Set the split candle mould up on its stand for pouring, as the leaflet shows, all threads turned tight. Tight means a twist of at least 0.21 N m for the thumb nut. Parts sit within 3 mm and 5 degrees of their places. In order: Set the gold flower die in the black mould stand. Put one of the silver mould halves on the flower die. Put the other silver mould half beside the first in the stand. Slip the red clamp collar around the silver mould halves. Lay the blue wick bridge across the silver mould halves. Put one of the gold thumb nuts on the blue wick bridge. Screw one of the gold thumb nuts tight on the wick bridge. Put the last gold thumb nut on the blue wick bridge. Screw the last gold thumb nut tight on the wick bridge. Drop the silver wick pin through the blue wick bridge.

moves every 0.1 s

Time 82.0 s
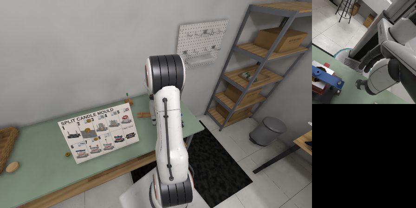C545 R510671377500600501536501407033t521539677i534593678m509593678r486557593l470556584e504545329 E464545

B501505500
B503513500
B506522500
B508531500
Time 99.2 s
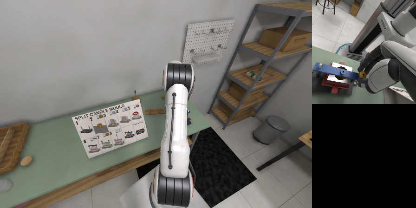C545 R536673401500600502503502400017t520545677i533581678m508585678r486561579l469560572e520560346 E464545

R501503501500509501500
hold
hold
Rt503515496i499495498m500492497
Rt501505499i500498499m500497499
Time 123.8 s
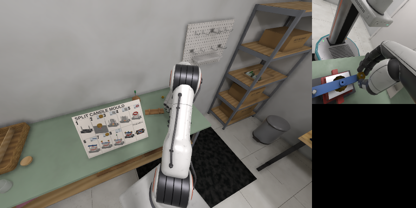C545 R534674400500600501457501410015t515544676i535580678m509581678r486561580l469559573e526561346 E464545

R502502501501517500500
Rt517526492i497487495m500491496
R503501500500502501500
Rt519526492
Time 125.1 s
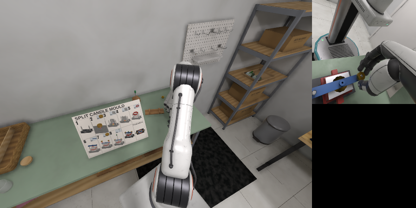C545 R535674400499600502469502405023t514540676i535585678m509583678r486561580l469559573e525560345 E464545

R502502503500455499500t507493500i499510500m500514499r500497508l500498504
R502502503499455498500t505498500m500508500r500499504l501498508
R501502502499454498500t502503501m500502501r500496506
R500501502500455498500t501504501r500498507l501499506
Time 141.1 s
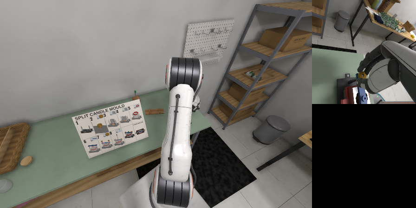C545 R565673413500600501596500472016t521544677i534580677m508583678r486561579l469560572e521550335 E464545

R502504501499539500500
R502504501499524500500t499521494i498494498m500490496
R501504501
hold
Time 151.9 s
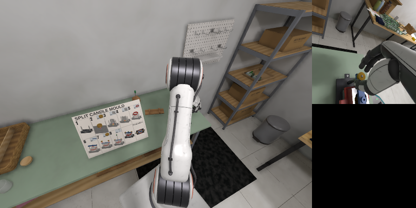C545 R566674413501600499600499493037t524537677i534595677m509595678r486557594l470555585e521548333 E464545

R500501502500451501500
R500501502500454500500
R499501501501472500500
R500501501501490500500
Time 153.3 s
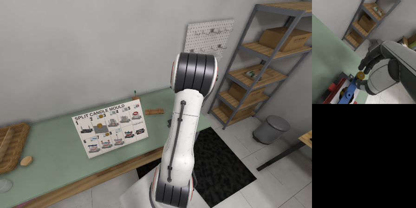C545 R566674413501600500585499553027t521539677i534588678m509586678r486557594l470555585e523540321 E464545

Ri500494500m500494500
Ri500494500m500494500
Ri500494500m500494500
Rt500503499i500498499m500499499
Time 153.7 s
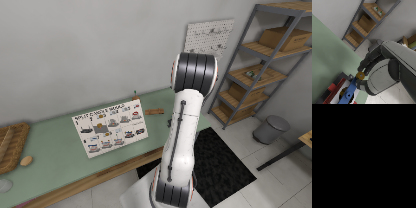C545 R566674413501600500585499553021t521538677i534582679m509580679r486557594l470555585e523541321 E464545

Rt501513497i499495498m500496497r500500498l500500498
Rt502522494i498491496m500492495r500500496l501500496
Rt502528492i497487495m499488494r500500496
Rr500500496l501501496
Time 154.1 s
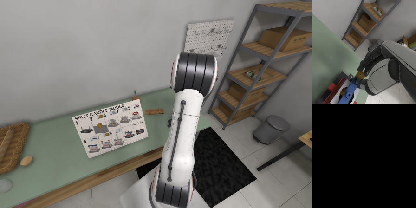C545 R566674413501600500585499553017t521542676i534581678m508578677r486557590l470555581e523541321 E464545

R501501503500506500500i497487495r500500496l501501496
R501501503500517500500t503526492i497486495r500500496
R501501503500525500500r500501496l500501497
R501501503500528500500r500501496l500501497
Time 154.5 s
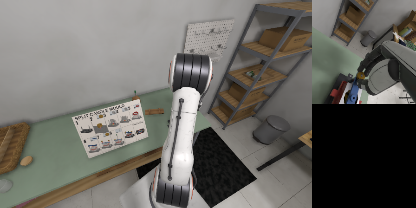C545 R566674413500600500596500528016t518542676i534580678m508578677r486557585l470557577e522542325 E464545

R501501502500528500500
R501501502499528500500t507527492i497489496r500501496l500501497
R501501502499528500500
R501501502499528500500
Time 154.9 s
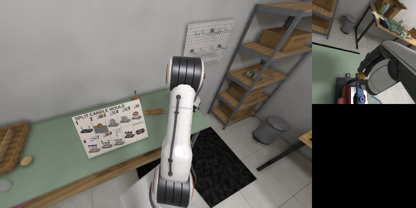C545 R566674413500600500599500486016t518542676i533580678m508578677r486558581l469558573e521548333 E464545

R500501502499527500500t508527492r499502498l500501499
R500501502499527500500
R501501501500528500500
R501501501500528500500
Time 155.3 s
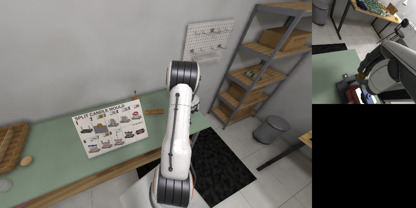C545 R565674412500600500585500447016t516543676i533580678m508580677r486560580l469559573e522555341 E464545

R501501501499522500500t511526492i498488495m500488495r500502499
R501501501499511500500
hold
Rt513526492
hold
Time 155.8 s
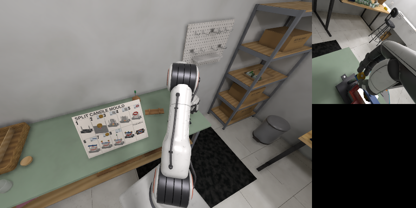C545 R565674412500600500577499436015t516543676i534579677m508580678r486561579l469559572e523559345 E464545

R501501501500506500500
R501501501500515500500t514526492
R501501501500522500500
R501501501500524500500
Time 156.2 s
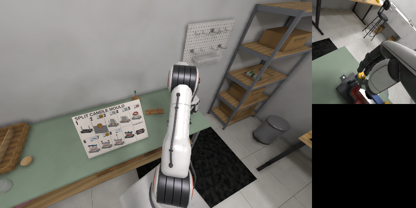C545 R565674412500600500564500423015t517543676i534578677m509580678r486561579l469559572e525563347 E464545

R501501501500525500500
R501501501500524501500t515527492m499486493
R500502500500525501500
R500502500500525500500
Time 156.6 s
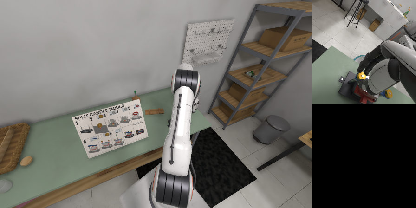C545 R565674412500600500534500406016t516543676i534578677m508581678r486561579l469559572e529570352 E464545

R501502501500519500500t518527491
R503502502500510500500
hold
hold
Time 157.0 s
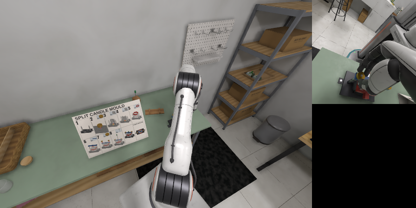C545 R565674412500600500518500402015t516543676i534580677m508579677r486561579l469559572e531573353 E464545

Rt513520495i497490497m500491497
Rt505507499i499497499m500497499
Rt500499500i500501500m500501500
R503502502500498500500
R503502503500483500500t501499500i500502500m500502500
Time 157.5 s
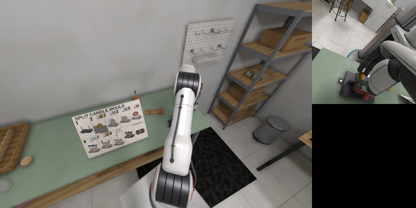C545 R565674412500600500522500402019t514540676i535581678m508580677r486561579l469559572e531573353 E464545

R503501503500467500500t502499500i500503500m500503500
R502501503500459500500t503496500i500508500m500507500r500499502l500499502
R501501503500460500500t505492500i500512500m500513499l500499504
R499501502499476499500t506493500i500511500m501512500r500497508l500498504
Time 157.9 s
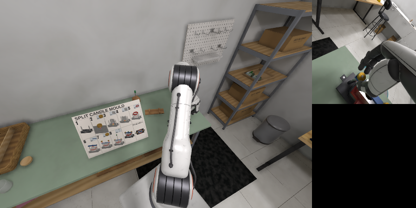C545 R566674412499600500571501430035t519535676i534591678m508591677r486560582l469558575e525562347 E464545

R499501502500492499500t504498500i499506500r500498505l501498508
Rt501503501r500498509
Rt500505500r500499507l500500504
Rt500504500r500499506l501500502
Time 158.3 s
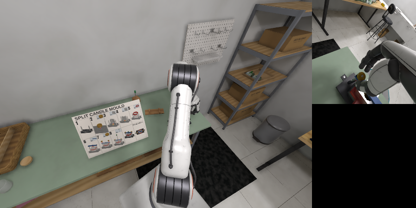C545 R565674412500600500573500432037t521536677i534594678m509595677r486557592l469556582e524560345 E464545

Rl501500502
R500502501
Rl500499502
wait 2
Rt500504500i500497500m500496500
Rl501500500
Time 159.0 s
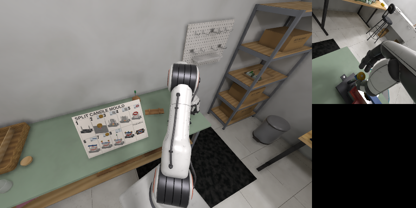C545 R565674412500600500573500431035t521538676i533594678m509595678r486557593l469555585e524560345 E464545

Rt500504500i500497500m500496500
Rt500499500i500497500m500496500
Ri500497500m500496500
Ri500497500m500496500
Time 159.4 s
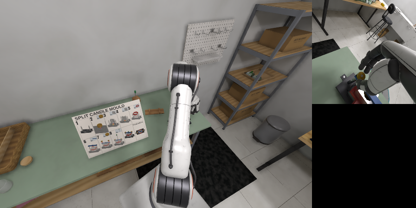C545 R565674412500600500573500431029t521539677i533590678m509589678r486557593l470555585e524560345 E464545

Ri500497500m500496500
Ri500497500m500496500
Ri500496500m500496500
Rm500496500
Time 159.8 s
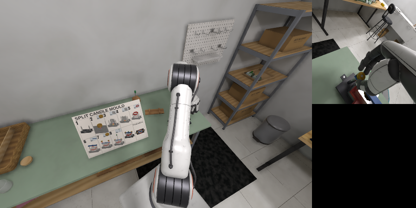C545 R565674412500600500573500431025t521539677i534586678m509584678r486557593l470555585e524560345 E464545

Ri500496500m500496500
Ri500496500m500496500
Rm500501500
Ri500496500
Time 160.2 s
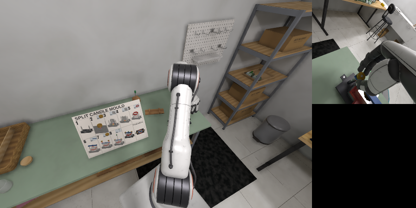C545 R565674412500600500573500431022t521539677i534581678m509582678r486557593l470555585e524560345 E464545

Ri500496500
Rt500503500i500501500m500499500
Rt501510498i499498498m500495498r500500498l500500498
Rt501514497i499496498m500494498r500500496l501500496
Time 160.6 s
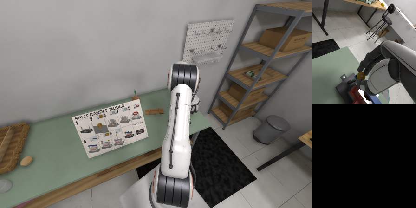C545 R565674412500600500573500431020t521540677i534581678m509582678r486557593l470555584e524560345 E464545

R500502502499506500500t501514497i499494498m500494497r500500496
R500501502499517500500t501515496i499493498m500493497r500500496l501501496
R500502502500525500500t501517495i498492497m499492496r500500496l501501496
R500502501500527500500t503518495i498492497m499491496r500500496
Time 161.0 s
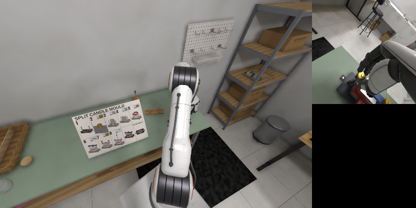C545 R565674412500600500556500417017t518543676i534580677m509582678r486557588l470556579e526565349 E464545

R500502501500528500500t506520495i498491497m499490496r500501496l500501497
R499502500500528501500t509522494m500488495r499501496l500501497
R499502500500527501500t512525493i497490496m499487494r499501496l500501497
R500502502500527501500r499501497l500501497
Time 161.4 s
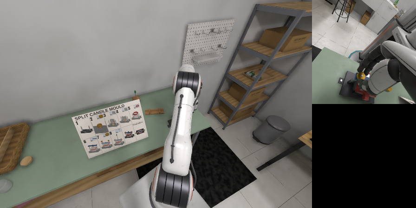C545 R565674412500600500517500401016t515543676i534579677m509581677r486558583l470558575e531573353 E464545

R501502502500528501500t513525493r500502497
R502502501500528500500i497487495m500491496l500501498
R501502502500527500500t516524493r500502498l500501499
R500502502500528501500
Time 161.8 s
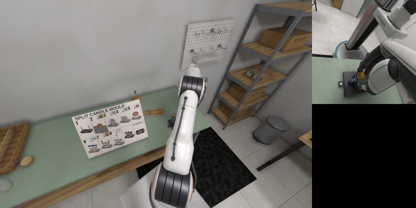C545 R564674412501600499476500403015t516543676i534578677m508580677r486559580l469559572e537579355 E464545

R500502502501528501500
R500502502501528501500t514525492i497490496m500488494r499502499
R499502502500522501500
R501502502500511500500t517526492
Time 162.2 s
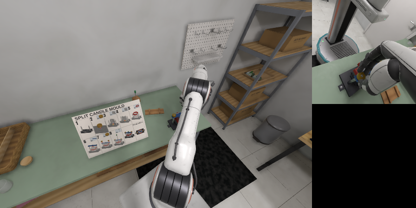C545 R564674412500600499442499419016t515543676i534579677m509581677r486561579l469559572e543581354 E464545

hold
Rt518526492m499489495
hold
R503502501500503500500
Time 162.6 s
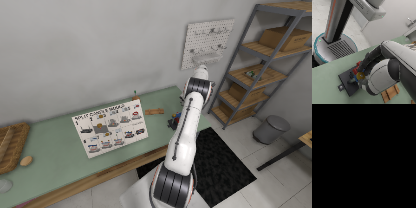C545 R564674412500600500440500420016t516543676i535579677m509580677r485561579l469559572e543580354 E464545

R503502500500508500500t519526492i496488496
R503502500500511500500
R504502500500512500500
R503502499500513500500
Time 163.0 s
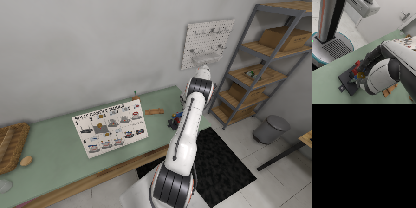C545 R564674412500600499430499429016t526542677i533579678m509580677r485561579l469559572e545580352 E464545

R503502500501513500500t508526492i497488495m499490496
R502502500501510500500
hold
Rt496519493m500489495
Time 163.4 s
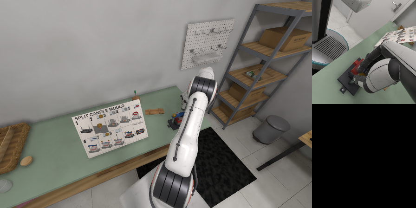C545 R564674412500600500421500439010t534548675i532577677m508580677r485561579l469559572e546577351 E464545

Rt494518494
hold
Rt493519494i499491497
Rt494514495i499494497m500491496
Rt498505499i500498499m500497499
Rt500499500i499501500m500501500
Rt500499500i499501500m500501500
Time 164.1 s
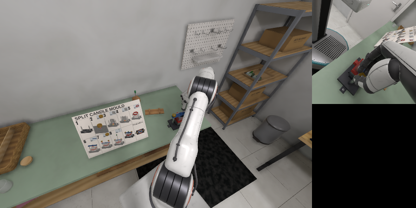C545 R564674412500600500421500439013t534546676i533578677m508581677r485561579l469559572e546577351 E464545

R502502503499497500500t500498500i499502500m500502500
R501502503499481500500t500498500i500502500m500502500
R500502503500464500500t498494500i500508500m500507500r500499502l500499502
R500502503500456500500t493491501i500512500m500513500
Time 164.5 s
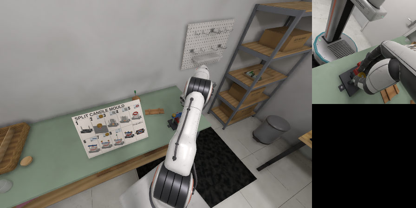C545 R564674412499600501447500415022t533542676i532584677m508587677r486561580l468559573e543579353 E464545

R500502503499454499500t489491501i501514501m500511500r500497508l501497507
R501502503498454498500t491495501i501508501m500506500r500498505l501499504
R501501503498454499500t495500500r500498509l501498508
R501501502499455499500t498502500r500499507l501499506
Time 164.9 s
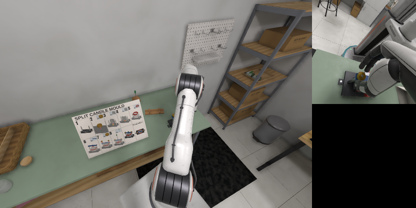C545 R565674412499600500514500401038t523536677i533595678m508596677r486558589l469556581e533575354 E464545

R500501502499455499500r500499507
R500501503499455499500r500500503l501500502
R500501503500458499500t499501500
R499501502500473499500
